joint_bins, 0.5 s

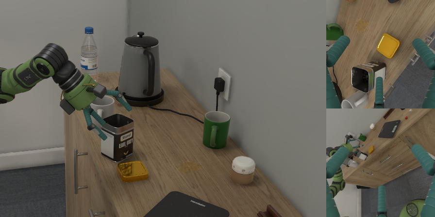R joints 38 20 -5 136 -109 88 16, 439 -40 337, 45 84 -30, 81 -52 -25, 102. L joints -11 56 35 121 -142 92 18, 425 548 172, 53 41 -74, 36 -90 -24, 102. Torso joints 676. Camera 1235 -386 805, -52 74 -43, 80 60 6

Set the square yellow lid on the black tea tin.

128 128 128 128 128 128 128 255 156 135 72 69 117 117 146 255 128
